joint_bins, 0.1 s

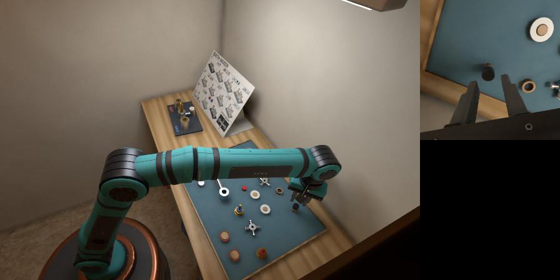R joints 36 23 74 0 83 -59, 723 -487 86, 0 0 -100, -38 92 0, 33. Camera 214 -563 825, 46 51 -73, 74 -67 0

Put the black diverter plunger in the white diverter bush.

128 128 128 128 128 128 76
